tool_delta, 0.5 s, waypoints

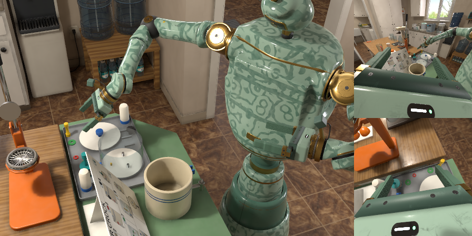R -336 1074 1262, -71 68 -18, -25 -1 97, 110. L 247 772 852, -90 7 43, 44 24 87, 110. Base. Camera 1266, 1 65 76, 100 -2 0

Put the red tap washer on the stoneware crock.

R493497519500495500485 L494511492501489495500 B500500500
